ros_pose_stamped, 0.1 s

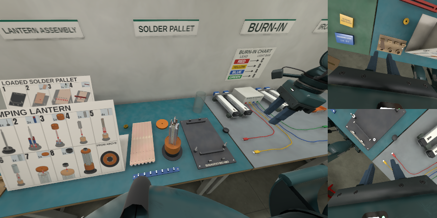R 329 -456 999, 8 17 -98, 86 -51 -1, 46. L 362 679 959, 0 0 -100, 0 -100 0, 25. Base. Camera 113 -15 1278, 75 -14 -64, -18 -98 0
right_pose: {position: {x: 0.3291, y: -0.4563, z: 0.9991}, orientation: {x: -0.864, y: -0.495, z: -0.078, w: 0.051}}
right_gripper: {position: 0.0457}
left_pose: {position: {x: 0.3623, y: 0.6791, z: 0.9589}, orientation: {x: 1.000, y: -0.002, z: 0.001, w: 0.002}}
left_gripper: {position: 0.0246}
base: {forward: 0.0000, left: 0.0000, turn_left: 0.000}

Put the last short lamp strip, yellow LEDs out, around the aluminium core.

left_pose: {position: {x: 0.3623, y: 0.6791, z: 0.9509}, orientation: {x: 1.000, y: -0.002, z: 0.001, w: 0.001}}
left_gripper: {position: 0.0276}
base: {forward: 0.0001, left: 0.0002, turn_left: 0.000}
